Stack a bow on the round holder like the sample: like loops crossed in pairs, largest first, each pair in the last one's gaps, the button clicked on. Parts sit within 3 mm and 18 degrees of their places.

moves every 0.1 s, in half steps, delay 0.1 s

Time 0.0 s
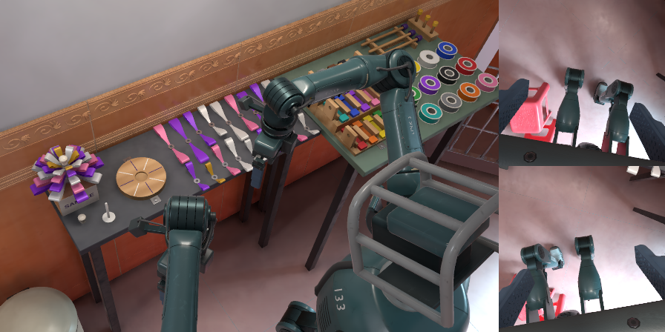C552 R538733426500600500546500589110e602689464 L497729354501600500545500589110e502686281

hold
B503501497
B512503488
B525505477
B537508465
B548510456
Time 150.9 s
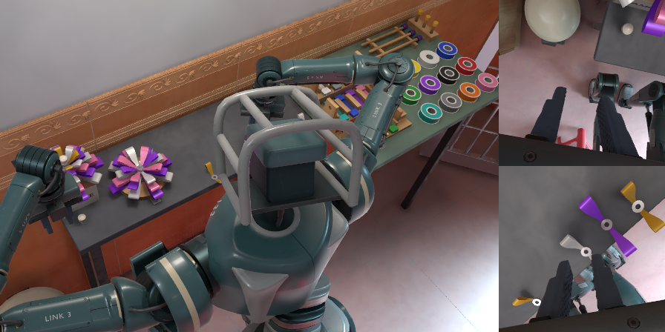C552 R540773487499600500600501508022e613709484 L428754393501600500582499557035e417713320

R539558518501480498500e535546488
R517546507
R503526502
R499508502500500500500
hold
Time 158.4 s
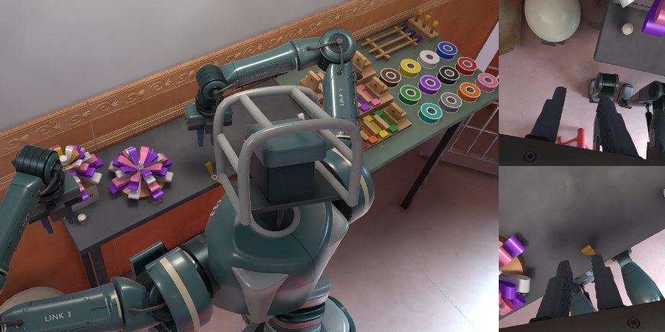C552 R506768470499600500597501526022e575699489 L428754393501600500582499557035e417713320

R616520540
R615524539
R596542533500502500500e603546479
R570558525e570538481
R538560515e533530491
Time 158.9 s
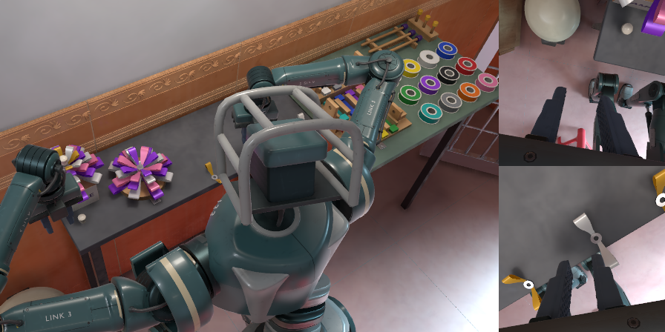C552 R534776480499600500597501524022e607710487 L428753393501600500582499557035e417713320

R515546506
R503526502
hold
hold
hold
R500524500500496500500
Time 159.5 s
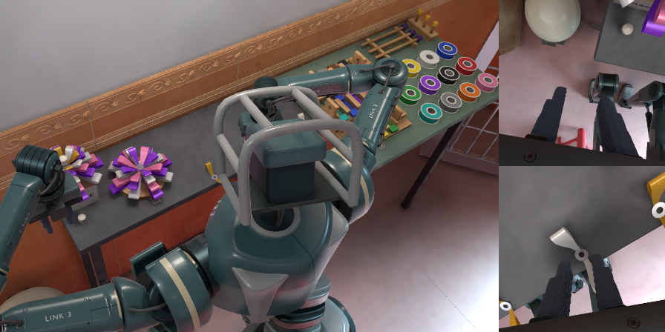C552 R538785481500600500597500524022e612715486 L428753393501600500582500557035e417713320

R500544500500492500500
R500540500
R500524500500498500497
R500512500500500500496
hold
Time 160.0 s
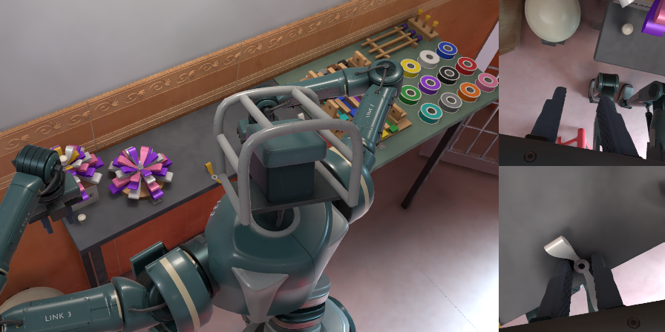C552 R538792481500600500596500528022e610717487 L428753393500600500582500557035e417713320

hold
hold
R498500499500500500497
hold
R500500500500500500497
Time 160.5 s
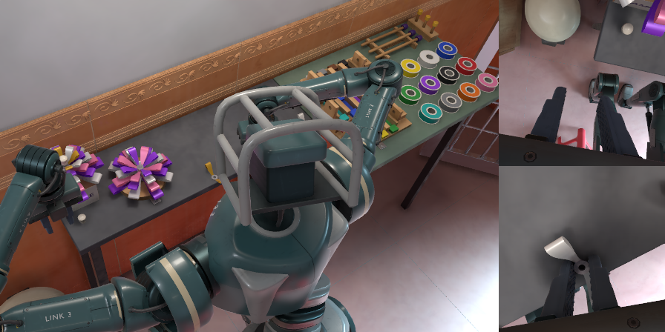C552 R538792481500600500596500528016e610717487 L428754393500600500582500557035e417713320

hold
hold
R500498500500500500496
R500484500500500500509
R498462499500500500509
R498432499
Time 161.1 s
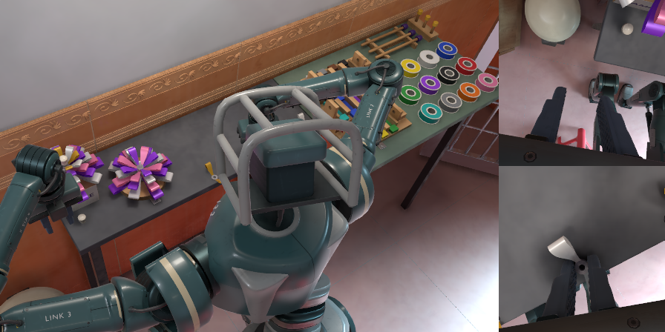C552 R538790481500600500596500527014e610717487 L428754393501600500582500557035e417713320

R494408498e504468491
R470398491500508500500e477450498
R439406479500518500500e441438508
R410440468500528500500e404440516
R388474461500534500500e379446515
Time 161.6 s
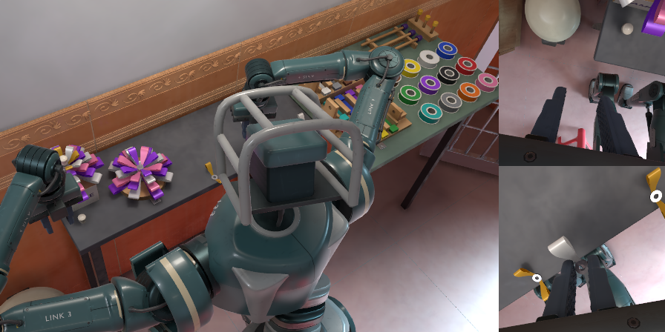C552 R529767478500600500598500519014e606707486 L428754393500600500582500557035e417713320

R381496458500536500500e367458509
R376502457500536500500e364468500
R376504457499536502500e369476489
R376504457500536503500
R376504457502538501500
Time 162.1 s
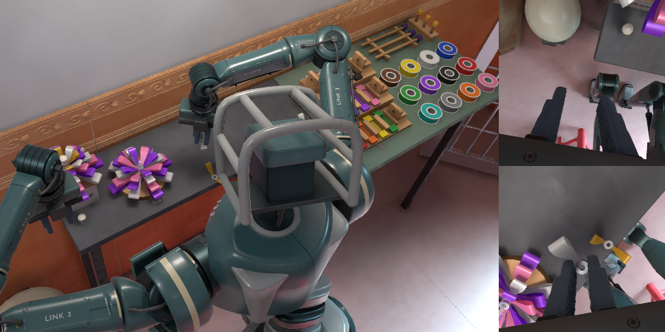C552 R497765466501600500599499486014e571695487 L428753393500600500582500557035e417713320

R378502458502538501500
R385502461500534503509
R395502465500530503500e404508452
R420504475500524503500e428504457
R445504484500516503500e455506471
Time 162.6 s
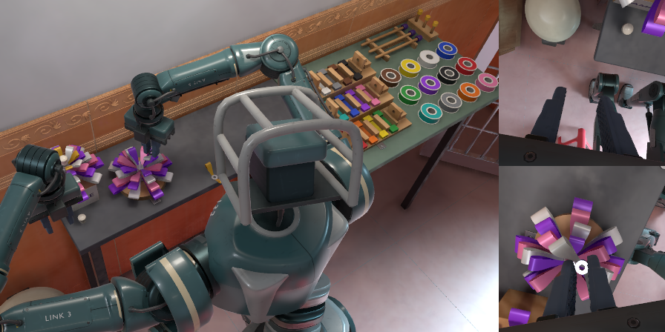C552 R467766455501600500590499456014e540696476 L428753393500600500582500557035e417713320

R473502493
R493500500500502500500
hold
hold
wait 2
R499516502
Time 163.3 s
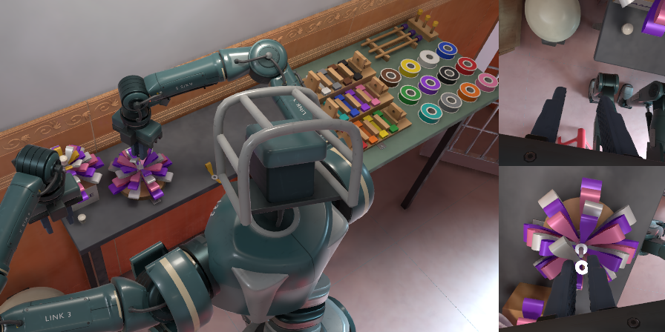C552 R462766453500600500588500452014e534696472 L428753393500600500582500557035e417713320

R497530500
R498530499
R500520500
R502516501
R500516503
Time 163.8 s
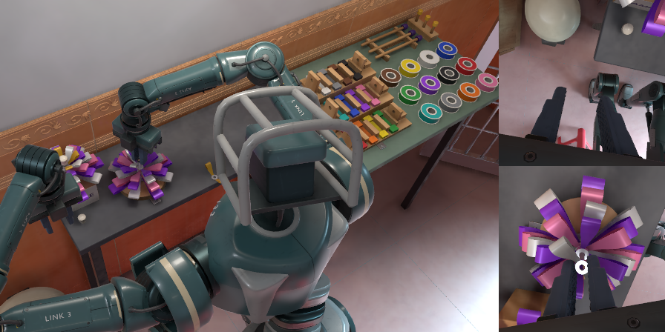C552 R462771453500600500588500452014e532699472 L428753393500600500582500557035e417713320

R500510500
hold
hold
hold
R500506500
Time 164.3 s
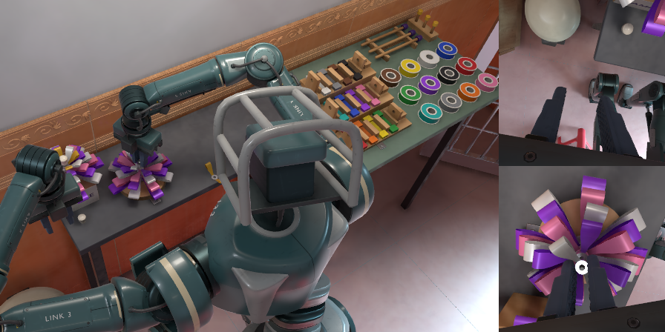C552 R462774453500600500588500452014e532700473 L428753393501600500582500557035e417713320

R499512502
R500514500
R500510500500500500510
R500504500500500500506
hold
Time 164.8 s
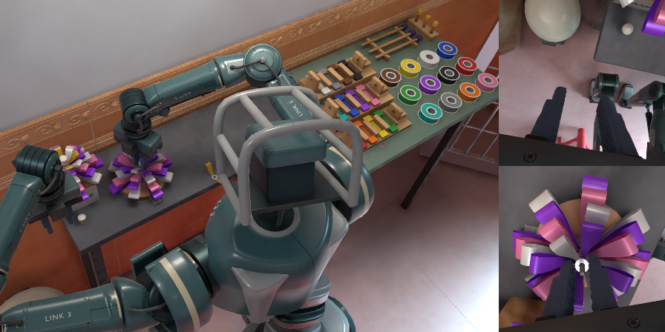C552 R462776454500600500588500452017e532701473 L428753393500600500582500557035e417713320

hold
R500498500
R500478500
R504454501500500500529
R525438513500496500500
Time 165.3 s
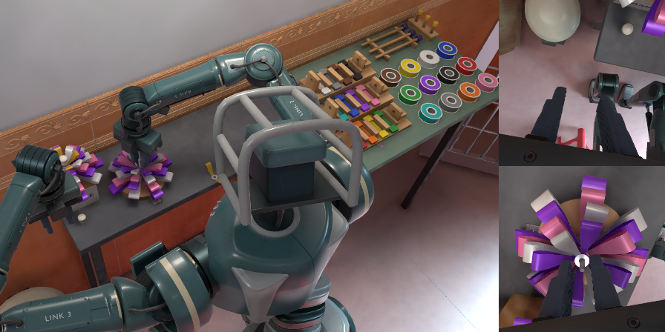C552 R462773454500600500588500452020e532700473 L428754393501600500582500557035e417713320

R553438525500490500500
R583462541500486500500
R605494552500482500500e604484546
R615510556498480499500
R616512554498478499500
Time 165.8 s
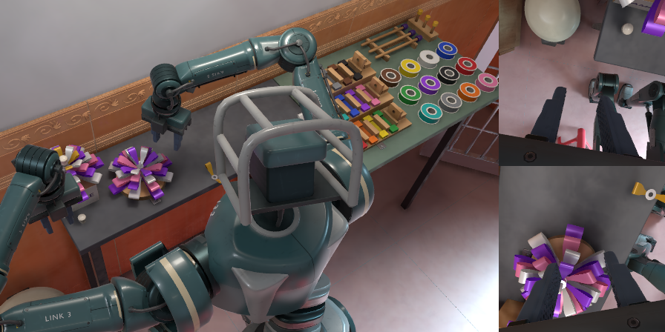C552 R481763463499600500593501462048e550694480 L428753393501600500582499557035e417713320

R616514554498478499500
R615514556501480498500e620516521
R615512556501480498500e620520511
R615512556500478500500e623530503
R616514557498478499500
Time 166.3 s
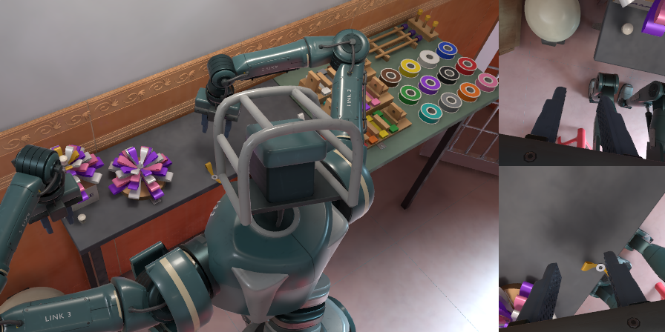C552 R512767478499600500598501481048e583698488 L428753393501600500582499557035e417713320

R615512556500480497500
R615512556501480498500
R615512556500478500500
R615512556500478500500
R614512558501480498500
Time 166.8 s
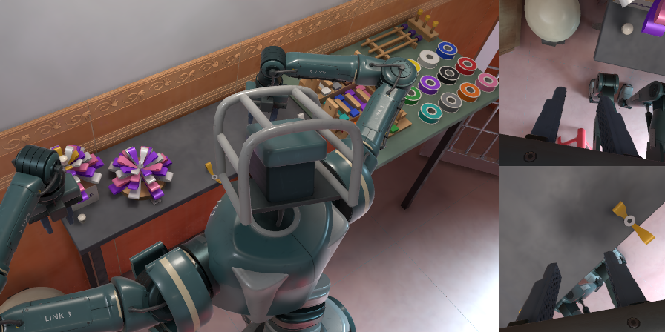C552 R543770494499600499600501501048e615712483 L428754393501600500582499557035e417713320

R614512558501480498500
R611516558501480498500
R596534551501482498500
R573554539501486498500
R543556523
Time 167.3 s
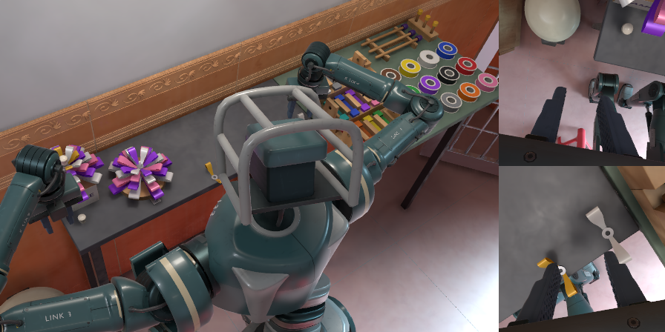C552 R571776507499600500598501519048e635728471 L428753393501600500582499557035e417713320

R518546510
R503526502
R500510503500500500500
R499500502
hold
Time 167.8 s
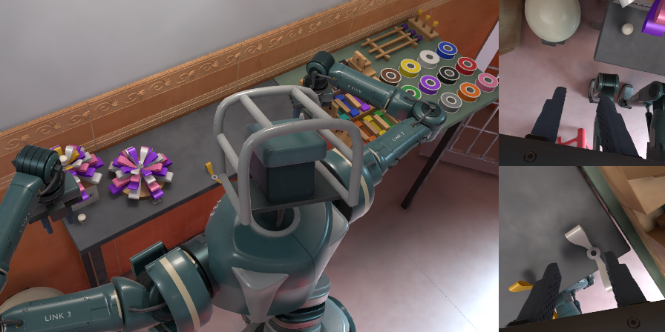C552 R575785510500600500598500521048e637731468 L428753393500600500582500557035e417713320

hold
hold
R503524500500498500500
R504544498
R504540498
R500524500500500500474
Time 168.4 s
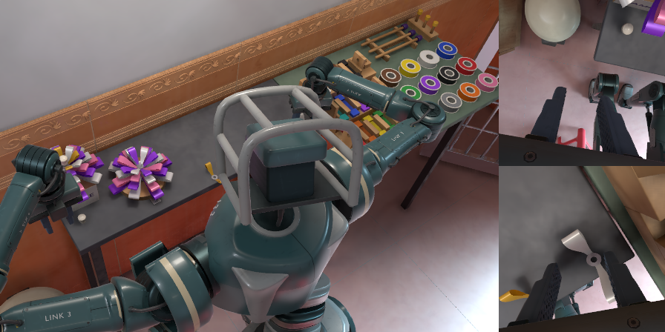C552 R575790509500600500598500522048e637731468 L428753393500600500582500557035e417713320

R500512500
R500504500
hold
hold
hold
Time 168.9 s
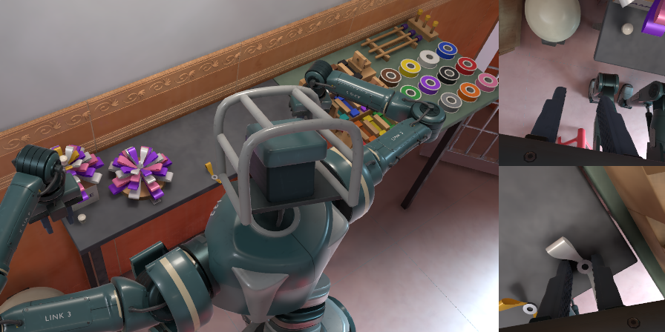C552 R575792509500600500598500522022e637731468 L428754393500600500582500557035e417713320

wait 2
R500500500500498500497
R500502500500498500496
R500502500500500500500
R500502500500502500497
hold
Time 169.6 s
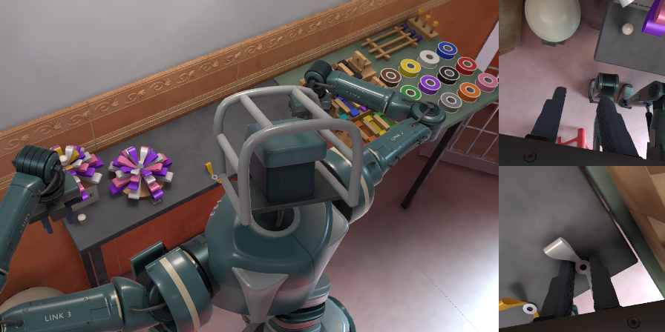C552 R575792509500600500598500522016e637731468 L428753393500600500582500557035e417713320

R500502500500500500497
R500492500
R498478499
R498452499500500500496
R500426500500500500509
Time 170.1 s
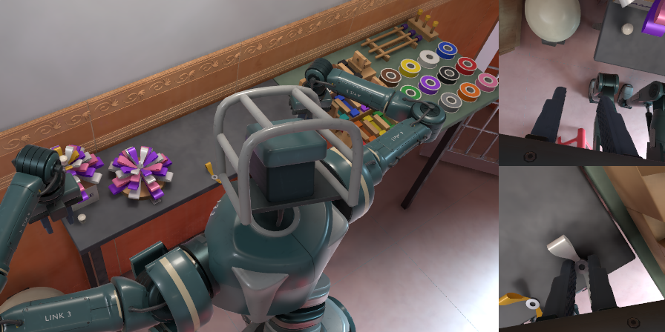C552 R575789509500600500598500522015e637731468 L428754393501600500582500557035e417713320

R489408495500496500509
R469400485500492500500
R442416471498488499500
R415450458498482499500
R396480449500478500500e443448546
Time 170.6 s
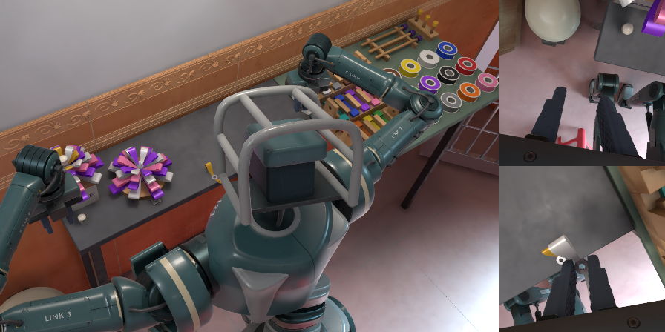C552 R566766505500600500596500528014e634726472 L428753393500600500582500557035e417713320

R390496448500476500500e432446548
R390500448500478500500e421446547
R389502446499478502500e413450544
R389502446499476502500e406456539
R389502446499476502500e397456533
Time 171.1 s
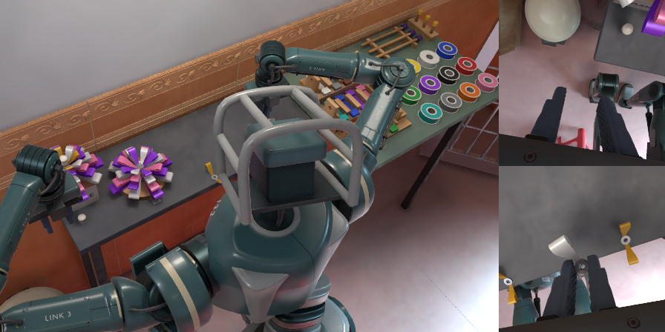C552 R537765491501600500588499548014e614712484 L428753393500600500582500557035e417713320

R390502448499478502500
R389502449499478502500
R387502448499476502500
R387502448502476501500e380480501
R389502449502476501500e379482491
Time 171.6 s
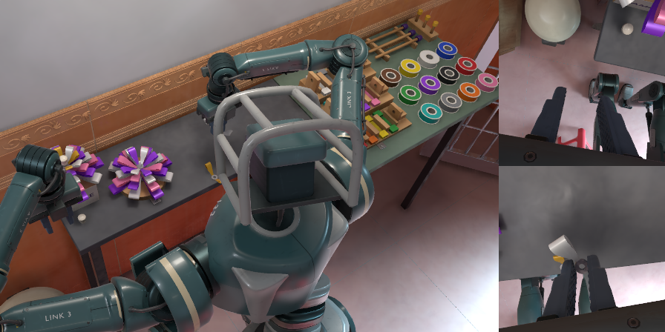C552 R507766476501600500575500566014e583704490 L428754393500600500582500557035e417713320

R387502448500476503500e382490483
R389502449499478502509
R389502446499478502500
R394500450500478503500
R402500456502478501500
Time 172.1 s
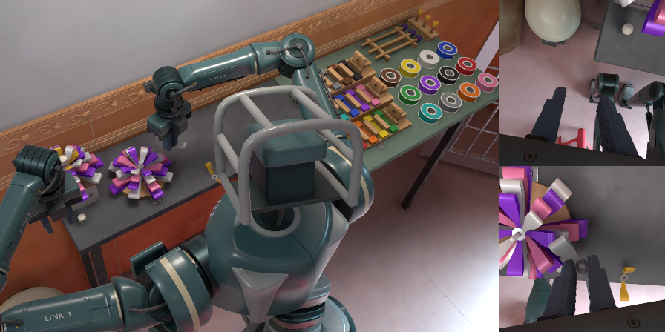C552 R477766461501600499559500581014e551702485 L428754393500600500582500557035e417713320

R420500464502482501500e424506459
R442500474500488503500e445504467
R466500486500494503500e469506481
R486500495e489502492
R497500500
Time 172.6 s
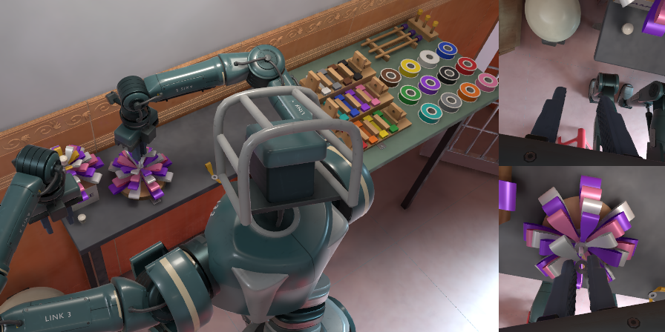C552 R461766453500600500549500587014e533704475 L428754393500600500582500557035e417713320

hold
hold
R500516500
R500530500
R500530500
R500520500
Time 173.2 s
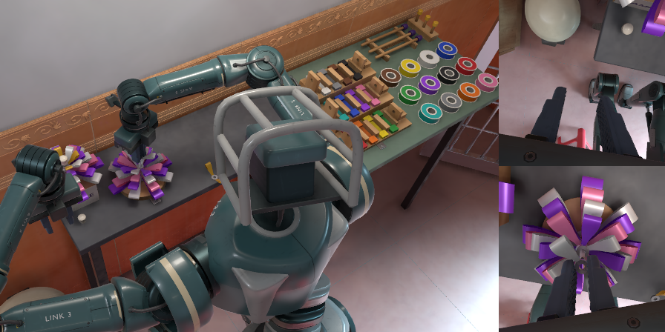C552 R461769453500600500549500587014e533705476 L428753393500600500582500557035e417713320

R500516500500498500500
R500516500
R500512500
hold
hold
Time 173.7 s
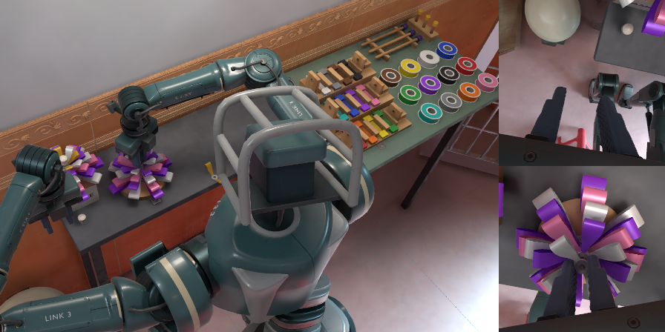C552 R461774453500600500548500588013e532708476 L428754393500600500582500557035e417713320

hold
R500500500500500500510
R500500500500500500506
hold
hold
R500488500
